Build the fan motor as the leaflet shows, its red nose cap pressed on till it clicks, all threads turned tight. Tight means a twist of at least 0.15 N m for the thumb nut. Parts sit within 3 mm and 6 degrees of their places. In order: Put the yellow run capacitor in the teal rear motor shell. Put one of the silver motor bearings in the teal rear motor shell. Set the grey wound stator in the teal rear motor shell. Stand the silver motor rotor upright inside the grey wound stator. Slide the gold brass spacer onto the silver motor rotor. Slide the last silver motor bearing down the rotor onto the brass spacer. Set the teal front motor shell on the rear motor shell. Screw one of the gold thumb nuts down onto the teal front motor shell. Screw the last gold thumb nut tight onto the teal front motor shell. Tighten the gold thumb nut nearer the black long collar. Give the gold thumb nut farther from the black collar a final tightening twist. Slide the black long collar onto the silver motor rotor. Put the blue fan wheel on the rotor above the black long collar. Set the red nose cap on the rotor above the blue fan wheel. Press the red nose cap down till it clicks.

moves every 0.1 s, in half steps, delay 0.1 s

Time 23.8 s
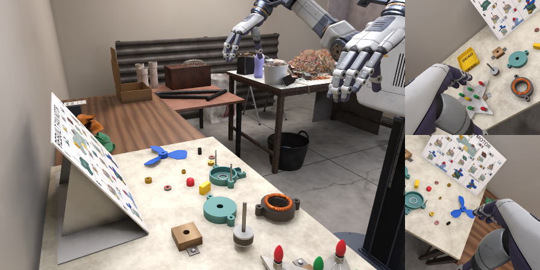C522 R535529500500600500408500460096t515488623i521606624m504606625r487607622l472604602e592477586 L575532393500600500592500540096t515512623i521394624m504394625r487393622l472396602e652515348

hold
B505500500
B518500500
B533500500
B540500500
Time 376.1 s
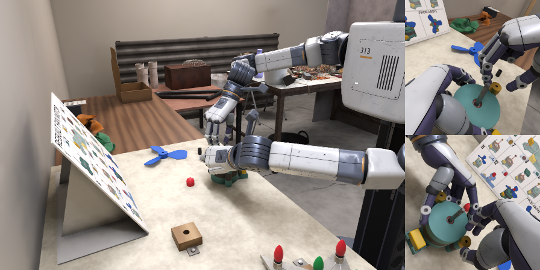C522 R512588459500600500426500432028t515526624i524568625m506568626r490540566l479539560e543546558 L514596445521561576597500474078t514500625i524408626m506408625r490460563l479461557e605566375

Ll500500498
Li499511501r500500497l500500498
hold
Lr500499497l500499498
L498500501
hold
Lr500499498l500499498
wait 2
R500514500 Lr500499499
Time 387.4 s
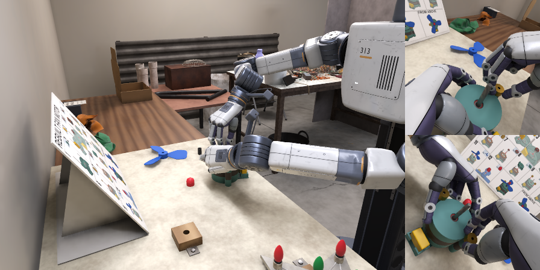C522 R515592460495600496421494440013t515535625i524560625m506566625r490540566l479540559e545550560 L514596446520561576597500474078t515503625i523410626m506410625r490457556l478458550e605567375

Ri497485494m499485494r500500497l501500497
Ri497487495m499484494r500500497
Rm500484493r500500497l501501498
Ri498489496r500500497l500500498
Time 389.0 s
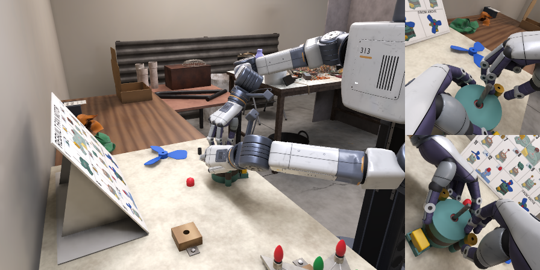C522 R515592460495600496421494440025t515528624i524565625m506573625r490540561l478540555e545550560 L514596446520561576597500475078t515503625i523410626m506410625r490457556l478458550e605567375

R498500501i500500501m500495500r500500502l501500502
R494500505r500500502l501500502
R492500507t500504501i500495500m500495500r500500502
Ri500494500m500495500l500500501 Lt499476500
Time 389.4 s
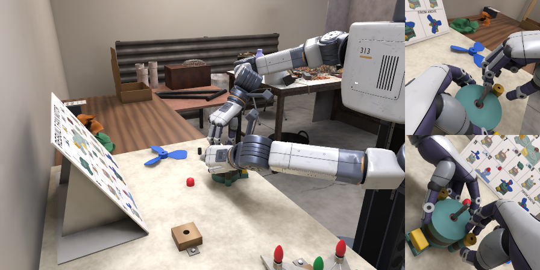C522 R514592461495600496421494439028t515525624i524568626m506568625r490540565l479539558e546550561 L514596446520561576597500474078t515503625i523410626m506410625r490457556l478458550e605567375

R498500501t500504500i500494500m500495500
Rt500506500m500494500
Rt500506500i500500499m500495500
Rt500503500m500497500
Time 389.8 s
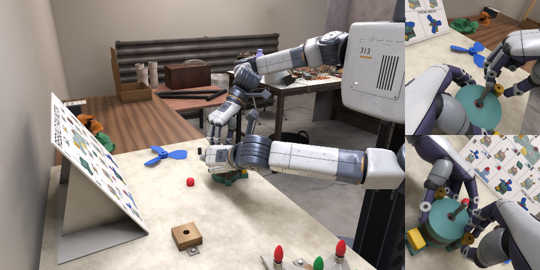C522 R513592461495600496421494440017t515530625i524563626m506562626r490540566l479539559e546549561 L514596446520561576597500475078t515502624i523410626m506410625r490457556l478458550e605567375

Rt501509497i499492498m500496498r500500499l500500499
Rt502518493i498487497m500491495r500500497l501500497
Rt501516494
Rt502519493i498488496m500491496r500500497l501501497
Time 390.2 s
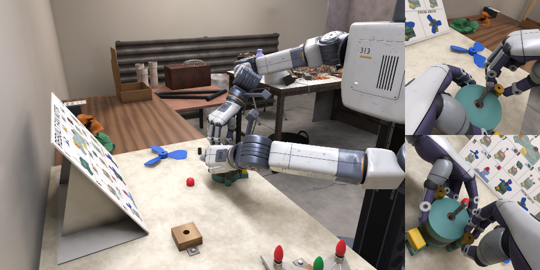C522 R513592461495600496421494440013t515533624i524562626m506560625r490540564l479539558e546549561 L514596446520561576597500474078t515503624i523410626m506410625r490457556l478458550e605567375

Rr500500497l501500497
Rt502520493r500500497l500500498
Ri497488496m499491496r500500497l500500498
Rt503520492r500500497l500500498
Rt503521492i497487496l500501498
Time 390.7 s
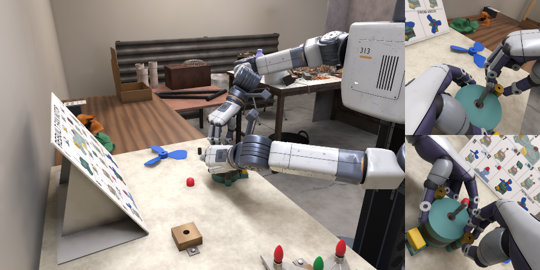C522 R513592461495600496421494440013t515533624i525562625m506560625r490540560l479539554e546549561 L514596446520561576597500474078t515503624i523410626m506410625r490457556l478458550e605567375

R500500500500506500500t504523491i497486495m500490495r500501498
R500500500500520500500t504524491i497485495m500489495l500501499
R500500500500530500500t504525490l500501499e492504478
R502500499500534500500r499501499
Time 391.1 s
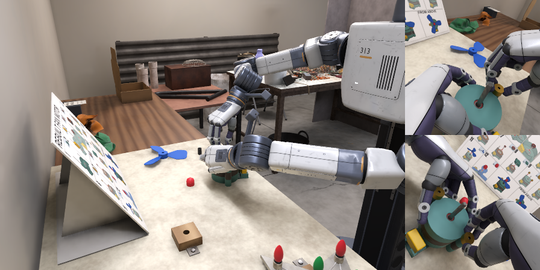C522 R513592461495600496417494445013t514533624i524562626m506560625r491541558l479540552e545550560 L514596446520561576597500474078t515503624i523410626m506410625r490457556l478458550e605567375

R502500499500534500500t505523491i498486495m499490495l500501499
R500500500500534500500t507524491m499489495r499501499
R500500500503534500500t509527489i497485495m500487494r500501499
R500500500503534500500t509529488i496484494r500502499
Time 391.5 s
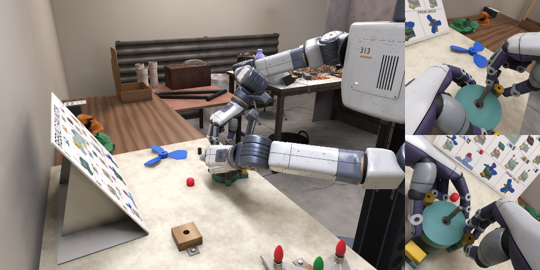C522 R514592461494600497406494467012t512533624i525561625m505560625r490542557l478542551e544552554 L514596446520561576597500474078t515502624i523410626m506410625r490457556l478458550e605567376

R502500499500534500500m500487494
R502500499500534500500t510529487
R502500499500530500500e491502465
R502500499502520499500
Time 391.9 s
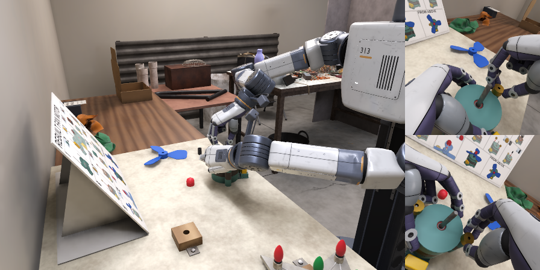C522 R514592461494600499401494491012t512534624i524561626m507559625r490543556l478542551e542555547 L514596446520561576597500474078t515503624i523410626m506410625r490457556l478458550e605567375

R500500497502514499500
R500500497500512500500
R499500498500512500500t512528487i496483493m498487493
R499500498500512500500
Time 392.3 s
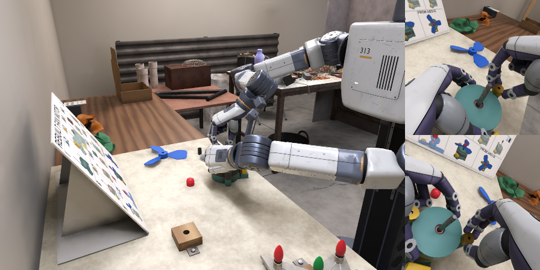C522 R514592461494600500400494504011t512534624i525561626m507559625r490543556l478542551e541555543 L514596446521561576597500474078t515503624i523410626m506410625r490457556l478458550e605567375

R500500500500510500500
Rt511529487m501490495
hold
hold
